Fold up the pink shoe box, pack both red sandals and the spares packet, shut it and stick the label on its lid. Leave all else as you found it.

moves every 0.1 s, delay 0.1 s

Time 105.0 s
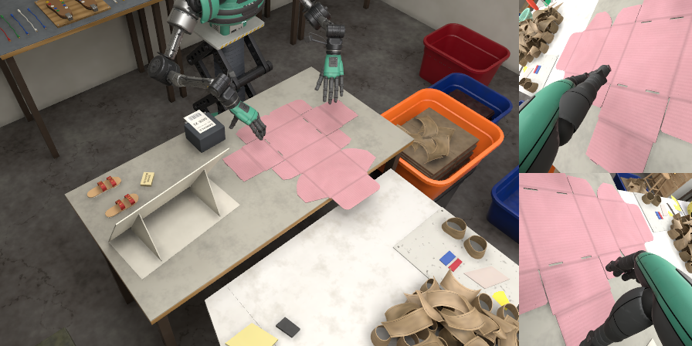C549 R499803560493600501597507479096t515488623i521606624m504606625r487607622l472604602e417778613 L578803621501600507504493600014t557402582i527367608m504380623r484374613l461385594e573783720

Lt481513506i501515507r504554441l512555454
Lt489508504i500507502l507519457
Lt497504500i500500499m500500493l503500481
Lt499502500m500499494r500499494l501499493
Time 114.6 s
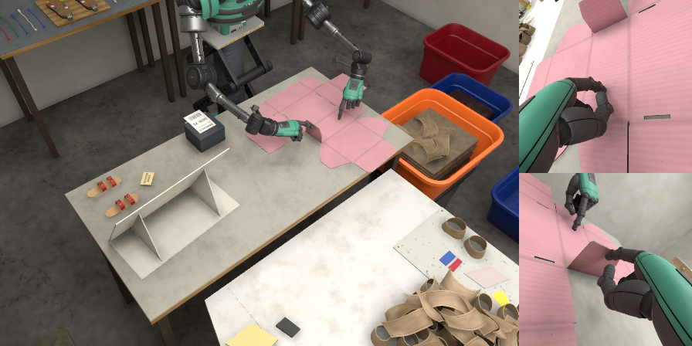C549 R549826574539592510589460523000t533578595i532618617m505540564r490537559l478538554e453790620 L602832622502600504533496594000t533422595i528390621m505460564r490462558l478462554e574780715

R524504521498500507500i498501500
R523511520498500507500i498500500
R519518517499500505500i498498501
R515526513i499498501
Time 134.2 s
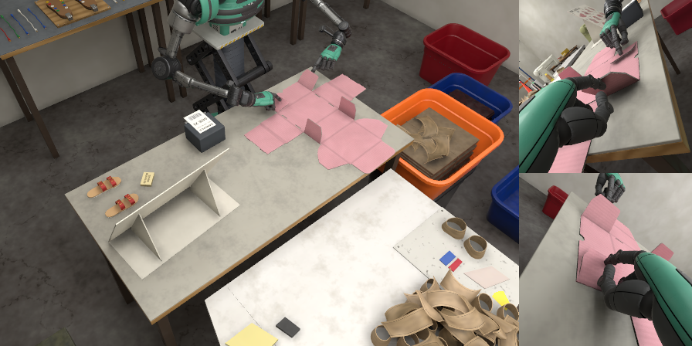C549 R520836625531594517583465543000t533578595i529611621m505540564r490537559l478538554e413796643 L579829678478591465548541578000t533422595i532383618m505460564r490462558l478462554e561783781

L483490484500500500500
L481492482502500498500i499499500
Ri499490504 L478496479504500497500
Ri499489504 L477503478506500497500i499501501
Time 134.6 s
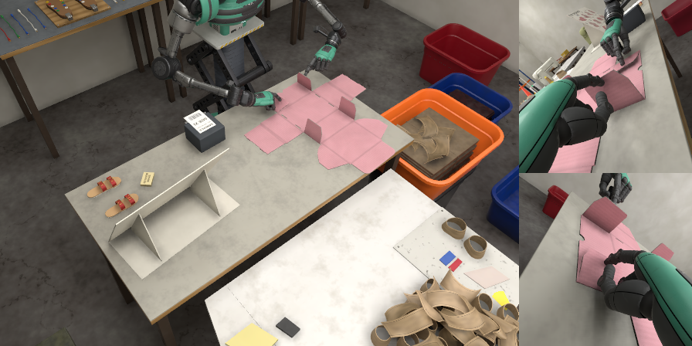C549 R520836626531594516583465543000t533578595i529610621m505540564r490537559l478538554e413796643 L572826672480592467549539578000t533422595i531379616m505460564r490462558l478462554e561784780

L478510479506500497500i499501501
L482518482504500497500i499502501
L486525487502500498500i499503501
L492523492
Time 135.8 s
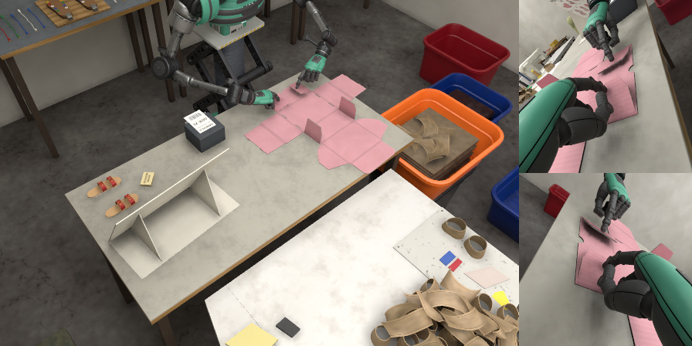C549 R518831625528595515585468542000t533578595i529601624m505540564r490537559l478538554e411795642 L565830665484595474550531581000t533422595i529392622m505460564r490462558l478462554e563786775

R471472474495501509500i500504499 L528476527508500495500
R468486470495500511500i500509498 L532487529511500494500i500499499
R471496473495500511500i500510497 L529497526511500494500i501497499
R483501484497500507500 L518502515
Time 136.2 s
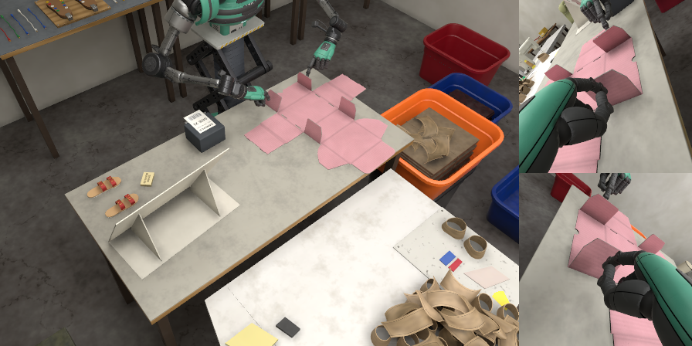C549 R505824613515599508589483543000t533578595i529607623m505540564r490537559l478538554e405788635 L577824676491599486552516584000t533422595i528392622m505460564r490462558l478462554e569776780

L506501505
hold
hold
R500500500
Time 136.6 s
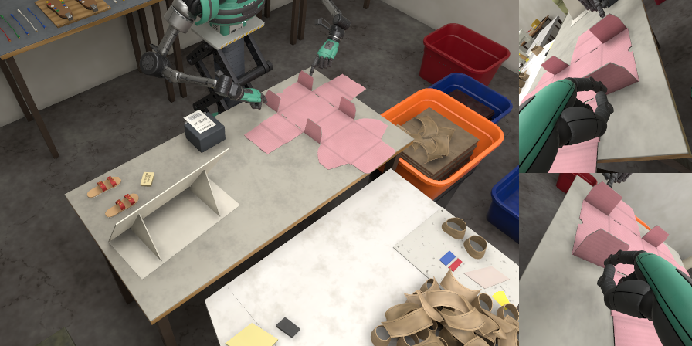C549 R504824612513599507589486543000t533578595i529610621m505540564r490537559l478538554e404787634 L579824678492599488552515584000t533422595i529390621m505460564r490462558l478462554e570776781

hold
L499500500
hold
L499500501
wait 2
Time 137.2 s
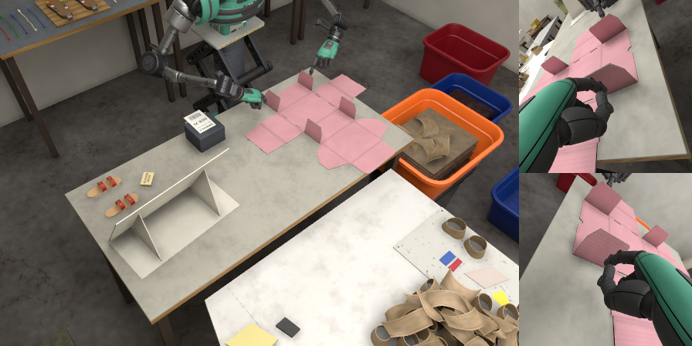C549 R504824612513599507589486544000t533578595i529610621m505540564r490537559l478538554e404787634 L578824678492599488552515584000t533422595i529390621m505460564r490462558l478462554e570776781

hold
Rt499497504i499500500
Rt498480518i495499501m500500502
Rt491446532i490497502m501501505r500501503l501500501
Rt488430527i491496502m501501507l501501503
Rt486432511i492496501m501503508r500502506
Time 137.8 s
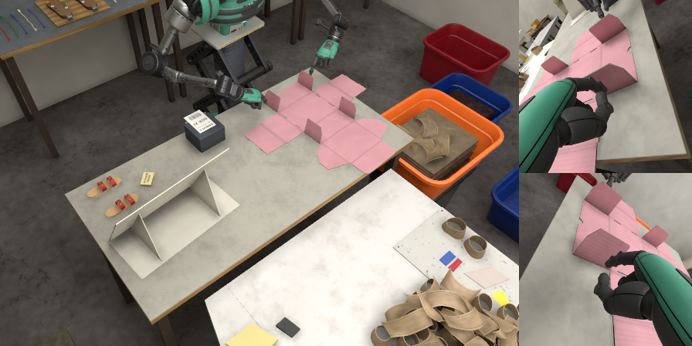C549 R504824612513599507589486544013t529547621i521609623m506541567r490538560l478538555e404787634 L578824678492599488552515584000t533422595i529390621m505460564r490462558l478462554e570776781

Rt489454498m500503506l501500502
Rl501500502
Rr500501501
R500499500t498502500i499497501r500501501l500501502
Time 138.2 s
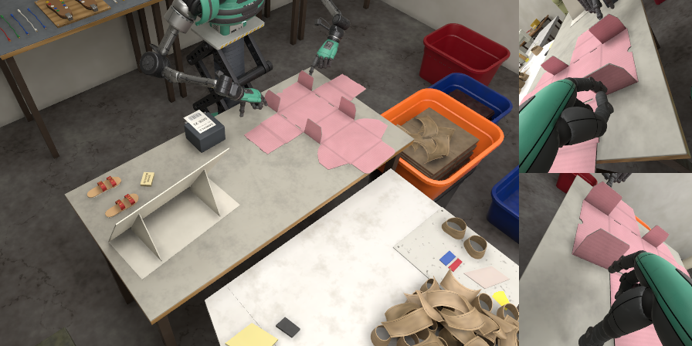C549 R504824612513599507589486544069t516491624i516605623m506544574r490539565l479538558e404787634 L578824678492599488552515584000t533422595i529390621m505460564r490462558l478462554e570776781

R501485501499499500500t499509501i499486502 L500486499501500499500
R504466504498498500500t500514501i500482502 L500466498
R513464513494495500500t500514501i500485501 L499460490502501498500
R524477525490491499500t500511500i500488500e517503487 L497467478504501498500
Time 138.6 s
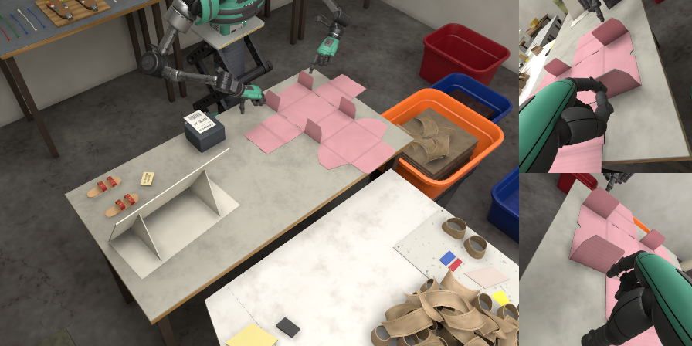C549 R505815613513599505588487546052t515500625i515590625m506544574r490540566l479539560e405785630 L578815677494599488552513584000t533422595i529390621m505460564r490462558l478462554e573773780

R534490534486488499500t500512500i500488500e525510489 L495479465506501496500
R538497538484486498500t500512500i500488500e532513490 L493487455508502494500
R532509533486487498500t500511500i500488500 L492492449509503494500
R523523524490491498500t500509500i500495500 L492493447510502493500
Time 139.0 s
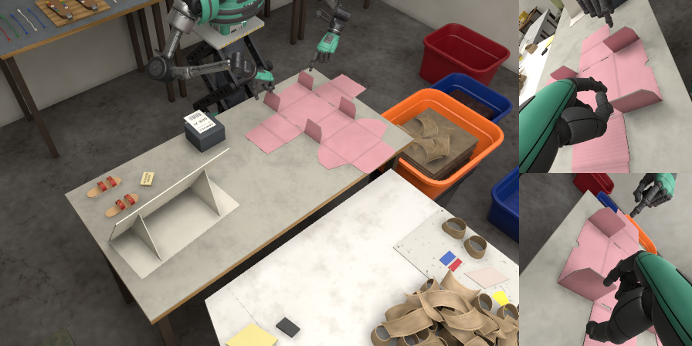C549 R519812626515598487578497562031t515514625i515576626m506544574r490540566l479539560e417790626 L576808662500600499555501584000t533422595i529390621m505460564r490462558l478462554e580779758

R512524513495495499500t500501500 L491493448509502493500
R504514505t501512498i502485497m500500498r500500498l500500499 L491494449509502493500
R500506501t500502500i500498500m500499500r499500500l500499500 L492503455507502494500
R500504500t500505499i500496499m500499500l500499500 L493514462505502495500
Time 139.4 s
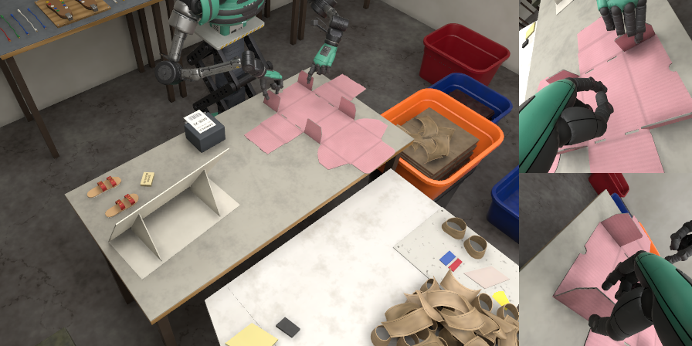C549 R523819631517597481574500567016t515523624i516565625m506544573r490540565l479539559e419792628 L573805642508599513557485581000t533422595i529390621m505460564r490462558l478462554e581778730

R500504500t500499500i499506501m500500501r500500501l500500501 L494528472503501497500
R500503501 L494538480
R500503501 L496542488
R500503500 L497538493
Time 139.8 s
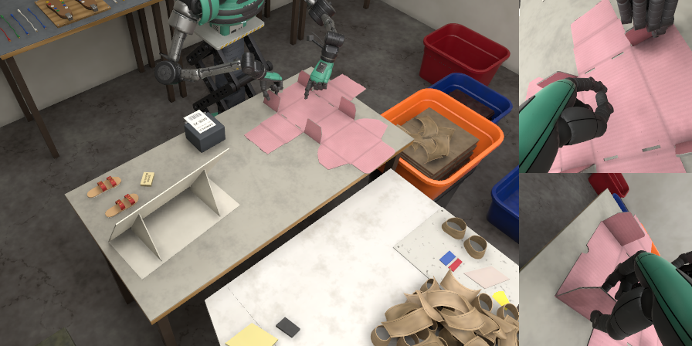C549 R523821631517597481574500567017t515524624i516569625m506543574r490540566l478539560e418792628 L570818631512598518557479579000t533422595i529390621m505460564r490462558l478462554e576781721

R500503500 L498532497
R500503500 L499525499
R500502500 L500516501
L500508501
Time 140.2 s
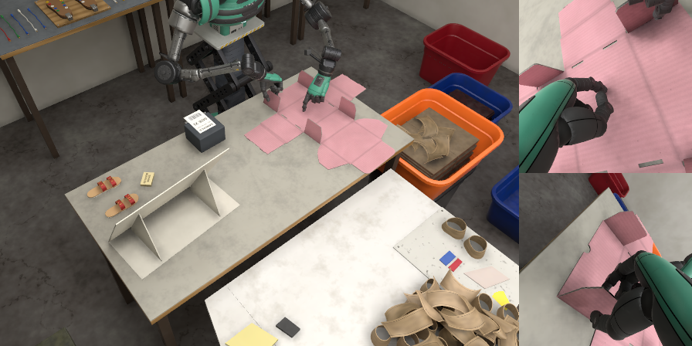C549 R523822631517597481574500567018t515524624i515569625m506544574r490540566l478539560e418792629 L569829629512598517557479580000t533422595i529391622m505460564r490462558l478462554e574783721

Li499499499
hold
L500507501
R500500499
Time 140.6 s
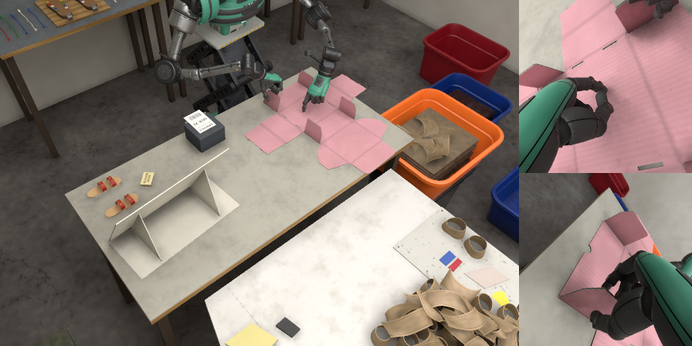C549 R523822631517597481574500567018t515524624i515569625m506544574r490540566l478539560e418792629 L569829629511598515557482580000t533422595i529391621m505460564r490462558l478462554e574783722

Li499500501
R500500498 L500506501503500498500
hold
Li499498500
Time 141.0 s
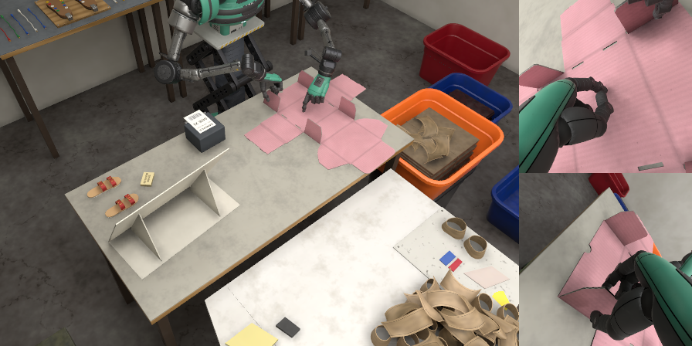C549 R523822631517597481574500567018t515524624i515569625m506544574r490540566l478539560e418792629 L569829629511598514558482580000t533422595i529392622m505460564r490462558l478462554e574783722

Li499497499
hold
Rt500503500i500497500
Rt500504500i500496500 Li499497499
Ri500496500 Li500496499
Rt500503500i500496500
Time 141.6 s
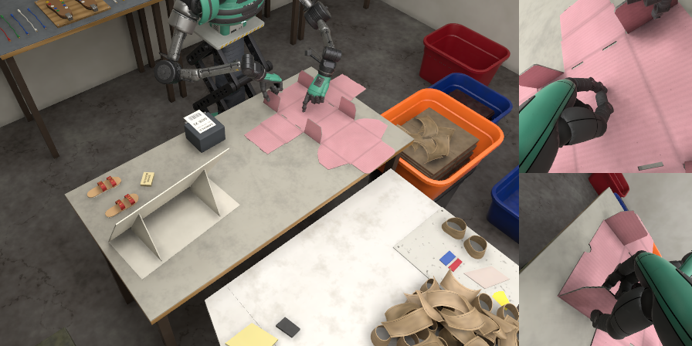C549 R523822631517597481574500567015t515526624i516567625m506543574r490540566l478539560e418792629 L569829629511598515558482580000t533422595i529391622m505460564r490462558l478462554e574783722

Rt500503500i500496500 Li500496498
Ri500496500 Li499497498
Rt500503500i500495500 Li499496498
Rt499503500i500495500
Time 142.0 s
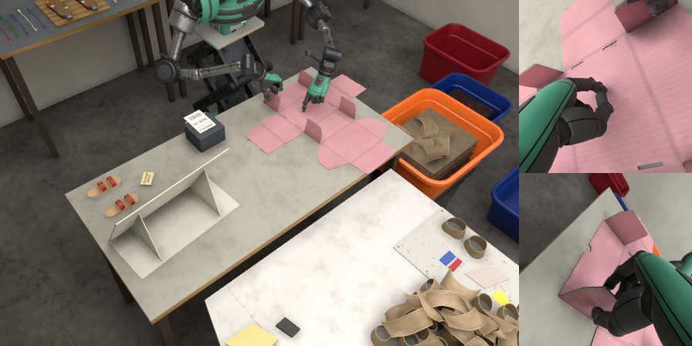C549 R523822631517597481574500567009t516529624i516563625m506543574r490540566l478539560e418792629 L569829629511598515558482580000t533422595i529391622m505460564r490462558l478462554e574783722

Ri500495500
Rt500503500i501495500
Rt500503500i501495500 Li500496498
Rt500503501i501495500
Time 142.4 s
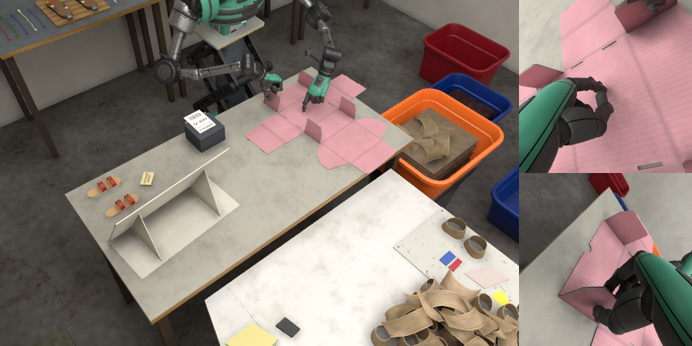C549 R523822631517597481574500567002t515533624i516556626m506544574r490540566l478539560e418792629 L569829629511598515558482580000t533422595i529391621m505460564r490462558l478462554e574783722

Rt500503501i500495500 Li500495498
Rt500504500 Li500497499
Rt500506500
Rt500504499i500497499
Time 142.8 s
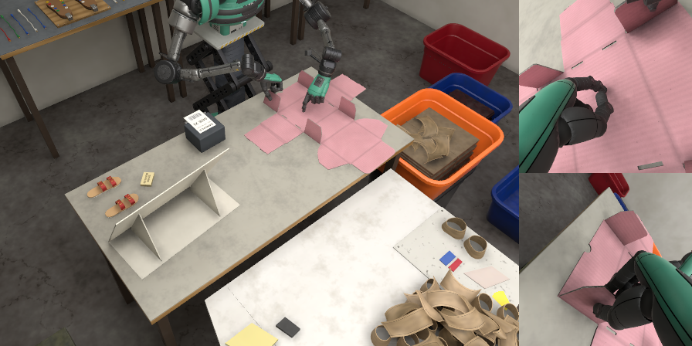C549 R523822631517597481574500567000t515535625i517551626m506544574r490540566l478539560e418792629 L569829629511598515558482580000t533422595i529391621m505460564r490462558l478462554e574783722

Rt501511497i502491497m500500498r500500498l501500498 Li499497500
Rt502517494i503485494m500500497r500500497l501500497
Rt502519492i503483493m500500497
Ri502485493m500500497r500500497l501500497 Li500495498
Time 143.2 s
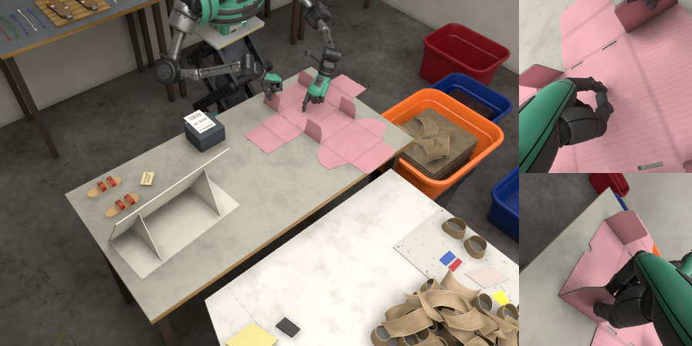C549 R523822631517597481574500567000t515536625i518549625m506544572r490540564l479539558e418792629 L569829629511598515558482580000t533422595i529391622m505460564r490462558l478462554e574783722

Rm500500497r500500497
Ri502487494m500500497l501500498 L500508501i500494498
Rt502520493i501489495m500500497r500500497l500500498 L500509501
R502498498
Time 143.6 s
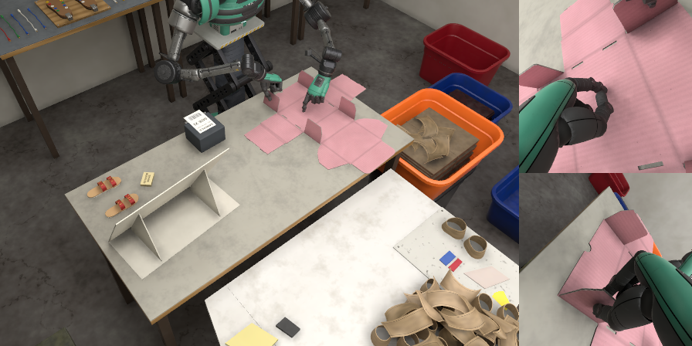C549 R523822631517597481574500567000t515534625i518547624m506544569r490540561l479539555e418792629 L569829629511598515558482580000t533422595i529391622m505460564r490462558l478462554e574783722

R503495496502500501500m500500497r500500497l500500498 Li499494497
R505491493504500503500 L499509500
R508488490505500504500t501522493i494489495m500500497r500501498l500501498 Li499495497
R511487486506499505500 Li499495498
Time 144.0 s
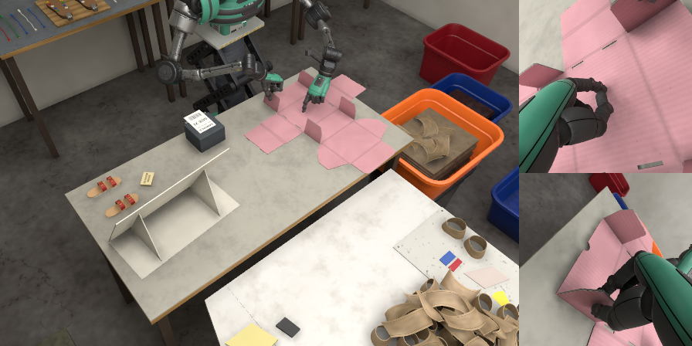C549 R524821629515597483575500567000t517533625i525545624m506544566r490540558l479539553e420792627 L569829629510598514558483580000t533422595i529389621m505460564r490462558l478462554e574784722

R513487483507499505500 L500508501i499498499
R515489481507500506500t502522492m500501499r499501499l500501499 Li500501500
R516491480507500506500
R517496480507500506500 Li502502501
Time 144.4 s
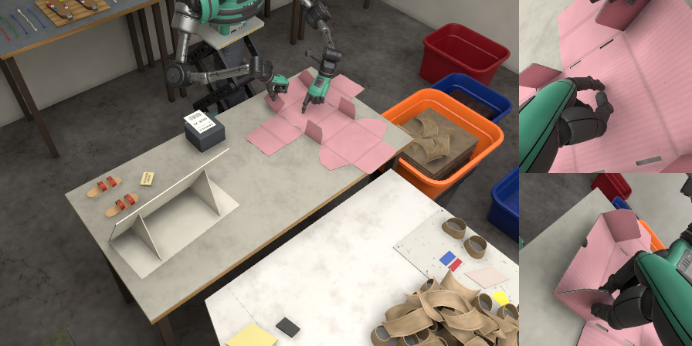C549 R528817623507599492574500567000t518534625i523546624m506544564r490541557l479540552e430792622 L569830629510598514558483580000t533422595i527384619m505460564r490462558l478462554e574784722

R517500479508500506500i497488494r500502499l500501499 Li502502501
R517504479507500506500 Li503503501
R516508480507500505500 Li503505502
R513512482506500505500 Li503506503
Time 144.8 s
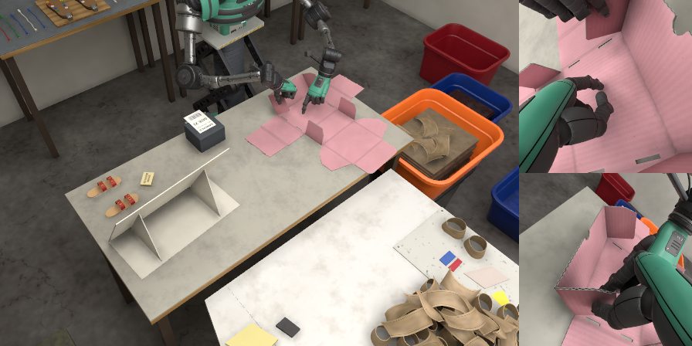C549 R535817615496600504574500567000t517536625i519549625m506545563r490543556l478542551e445789617 L570830629511598514557482580000t533422595i527383618m505460564r490462558l478462554e574784722

R511514484505500505500t504519493i501487495 Li503507503
R507515488504500504500 Li504508503
R503513493 Li504510504
Rt501518493i497483492 Li504510504
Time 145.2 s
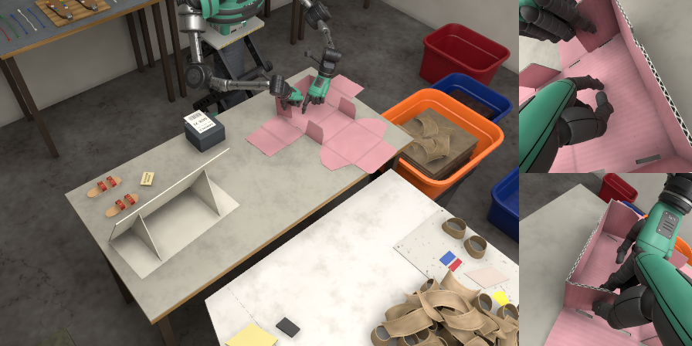C549 R539820610491599511574499567000t519538624i523549625m506545563r490543556l478542550e452787616 L570830628511598514557482580000t533422595i528383618m505460564r490462558l478462554e574784722

R498509500500500501500 Li504511504
R498508500 Li504512505
Rt504518493i500485493 Li503513505
Li503513505
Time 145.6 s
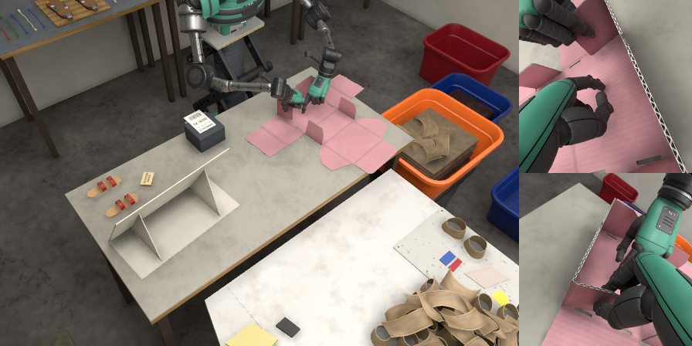C549 R539821609490599512574499567000t516538624i519550625m506545563r490543556l478542550e453787616 L569830628511598514557483581000t533422595i529385619m505460564r490462558l478462554e574784722

Li502515505
Rt505514495i502489496 Li501516505
Rt502505499i501496499
Rt500499500i501500500 Li500515504
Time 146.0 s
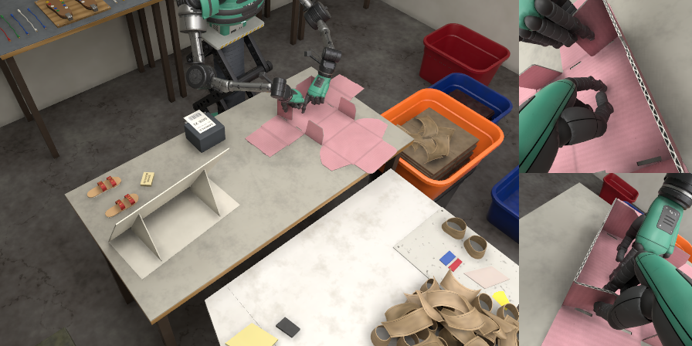C549 R539821609490599512574499568000t516538624i517550625m506545562r490543556l478542550e453787616 L569830628510599514557483580000t533422595i530388621m505460564r490462558l478462554e574784722

Rt500499500i500501500
Rt500498500i499502500 Li499513504
Rt500498500i499503500m500500501
Rt500495500i498513501m500500502r500499501l500499501
Rt500489499i497522500m500499505r500499502l501497503 Li499510503
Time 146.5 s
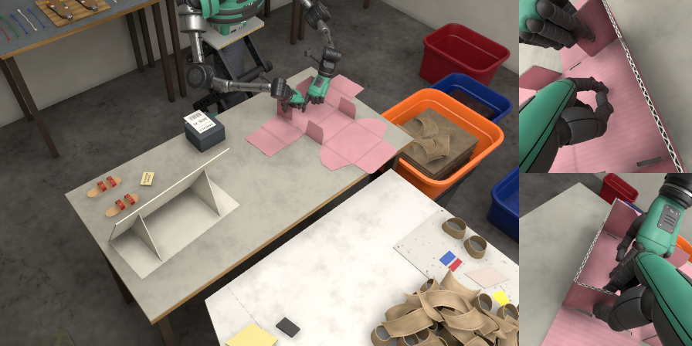C549 R539821609490599511574499567000t515534625i517550625m506545561r490543556l478542550e453787616 L569829628510599513557483580000t533422595i530393622m505460564r490462558l478462554e574784722

Rt500487499i498521498m500499511r500498506l500499504 Li498509502
Rt500492500i499511499r500499504l500499503
Rt500498500m500500515r500498504l501500506 Li498508502
Ri500499501m499501513r500498503 Li498506502
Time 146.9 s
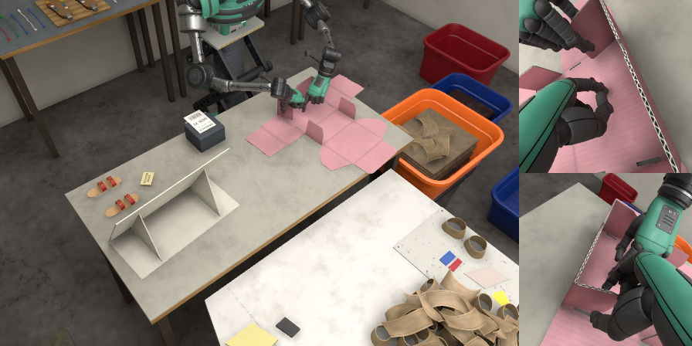C549 R539820609491599511574499567021t515522624i515571625m506544568r490541561l478540554e453787616 L569829628510599513558483580000t533422595i530394622m505460564r490462558l478462554e574784722

Rm499500512r500499503
Rm499502510r500500502l500500502 Li498505502
R496507500m500501508r500500502
R495490500r500500502 Li498505502
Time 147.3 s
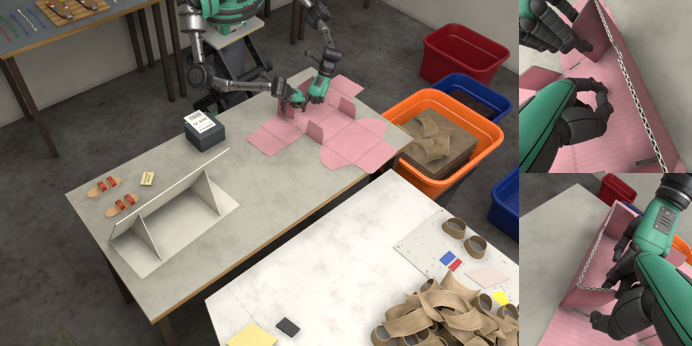C549 R540820609491599511574499567019t515523624i515571626m506544576r490540564l479539559e453787616 L569829629510599513558483580000t533422595i529393622m505460564r490462558l478462554e574784722

R496471499m500501505 Li498505501
R503461495498500499500m500500503r500501501 Li498504501
R509465490496500497500m500499498
R518479481493500494500m500499496 Li498503501
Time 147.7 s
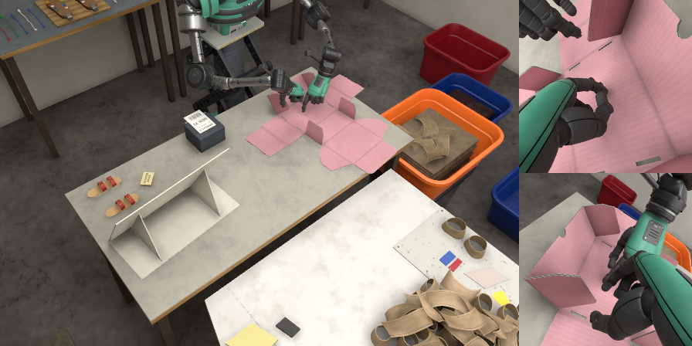C549 R539810609491599510574500567019t515523624i515570626m506545582r490540566l479539560e453785613 L569829629510599514558483580000t533422595i529393622m505460564r490462558l478462554e574784722

R526491473491499491500m500499495 Li499502501
R530500468489499489500
R532503466487499488500m500499498 Li499502501
R533504465487499487500m500499498 Li498501501
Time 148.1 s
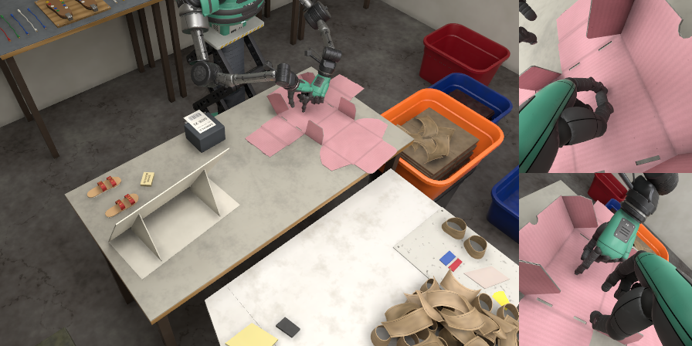C549 R548804599502600498573500568019t515523624i515570626m506544578r490540566l479539560e459780611 L569829629510599514558483580000t533422595i529392622m505460564r490462558l478462554e574784722

R532505466487498487500m500499498
R530508468488498488500m500500498 Li498501500
R526513472489499490500
R518526480492500493500m500500499 Li498501500
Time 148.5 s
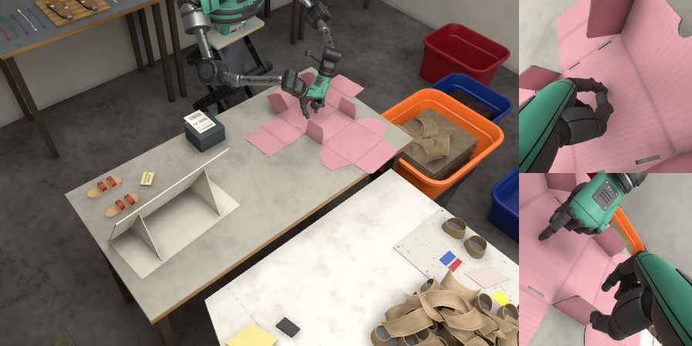C549 R562806585519596481571499570018t515523624i515570626m506543576r490540566l479539560e466777610 L569829629510599514558483580000t533422595i529392622m505460564r490462558l478462554e574784722

R510537489495500496500m500500499 Li498500500
R504535495
R501524498
R500517499
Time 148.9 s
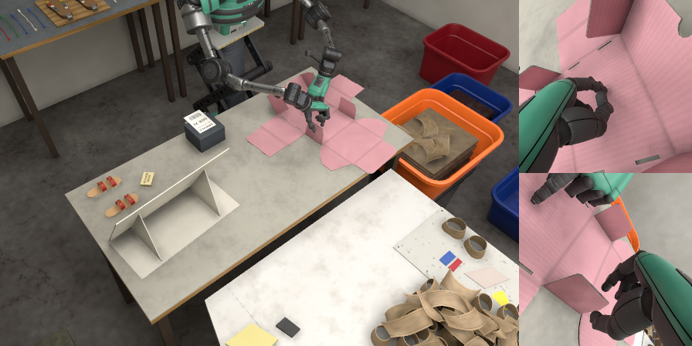C549 R567818579526593474571500570018t515523624i515570626m506543575r490540566l479539560e468779613 L569829629510599514558483580000t533422595i529391621m505460564r490462558l478462554e574784722

R500515500
R501510499
R501505499
hold
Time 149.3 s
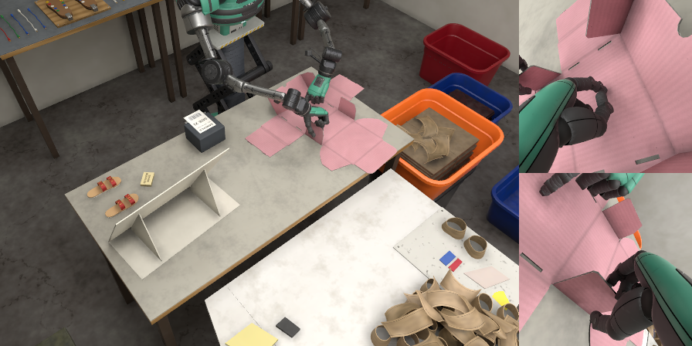C549 R567822579526593474571500570018t515523624i515570626m506543574r490540566l479539560e469780614 L569829629510599514558483580000t533422595i529391621m505460564r490462558l478462554e574784722

hold
Rt500504501i500495500
Li498500501
Rt500504500i500494500
Rt499506500i500494500 Li498499500
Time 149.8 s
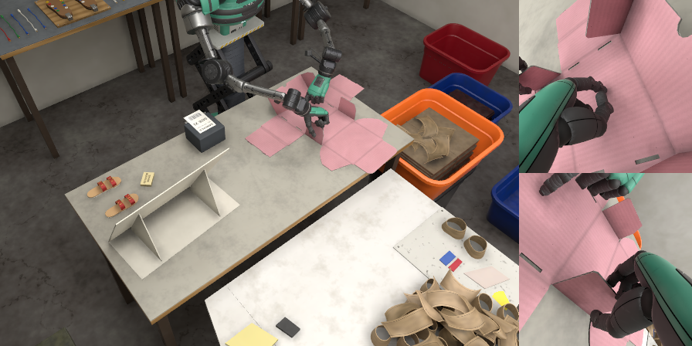C549 R568823579526593474571500570014t515526625i515567626m506543573r490540566l479539560e469780614 L569829629510599514558483580000t533422595i529391622m505460564r490462558l478462554e574784722

Ri500494500
Rt500505500i501494500
Rt500505500i501494500
Rt500505500i501494500 Li499499500
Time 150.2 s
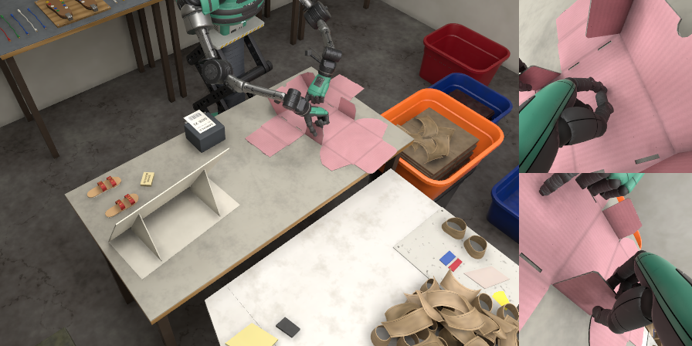C549 R568823579526593474571500570004t515532625i516559626m506543573r490540566l479539560e469780614 L569829629510599514558483580000t533422595i529391622m505460564r490462558l478462554e574784722

Rt500505500i500494500 Li499498500
Rt500505500i500494500
Rt500506500
Rt500506499i500497499 Li498499499
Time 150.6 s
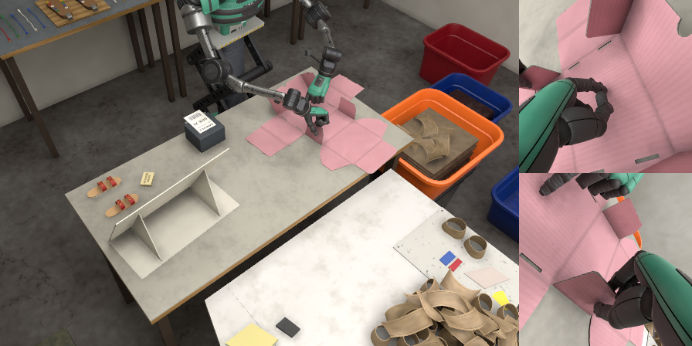C549 R568823579526593473571500570000t515537625i516554626m506543573r490540566l479539560e469780614 L569829629510599514558483580000t533422595i529391622m505460564r490462558l478462554e574784722

Rt500506498i501492498
Rt502517493i504481492m500500498r500500497l500500498
Rt503527487i506470485m500500497 Li499498499
Rt504530485i507468483m500500497r500500497l501500497
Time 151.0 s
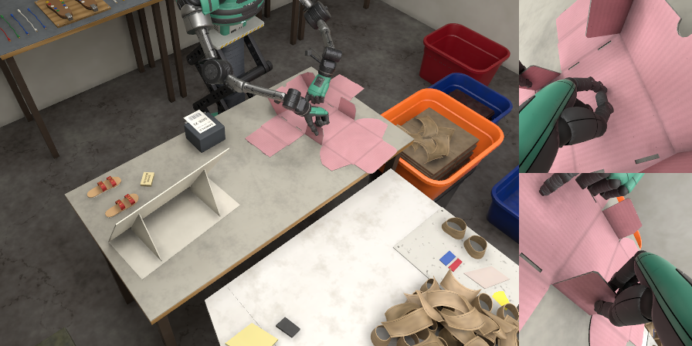C549 R568823579526593473571500570000t515540624i516552626m506543572r490540565l479539559e469780614 L569829629510599514558483580000t533422595i529391621m505460564r490462558l478462554e574784722

Rm500500497r500500497
Rm500500497r500500497l501501498
R500501499m500500497r500500497l500500498
R499498500m500500497r500500497l500500498
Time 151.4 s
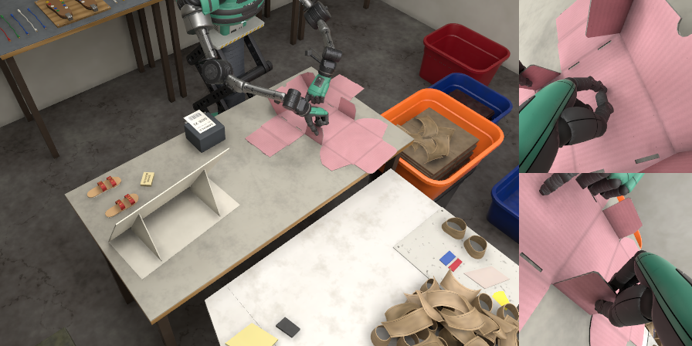C549 R568823579526593473571500570000t515540624i517552626m506543569r490540562l479540556e469780614 L569829629510599514558483580000t533422595i529391621m505460564r490462558l478462554e574784722

R497494502 L500509501
R494489505m500500497r500501497l500501498 Li498498500
R491487508t504526487i506471485m500500497l500501498
R488486510500500499500t505529485i507469483l500501498
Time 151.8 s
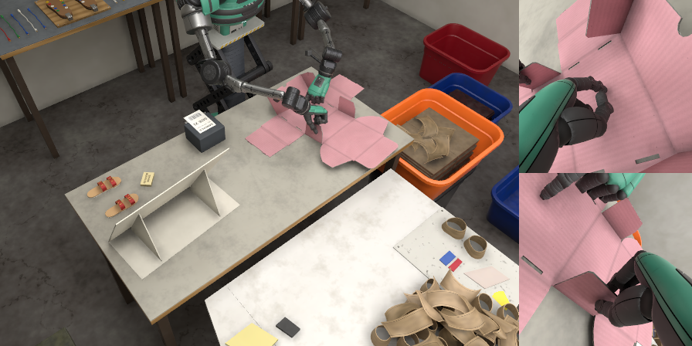C549 R566820580526593473571500570000t515540624i517552626m506543565r491541558l479540553e465781613 L569829629510599514558483580000t533422595i529391622m505460564r490462558l478462554e574784722

R486487512499500498500m500501498r499501499l500501498
R484489514496500496500r499501499
R482492517494499495500m500501499l500501499
R481496518494499494500
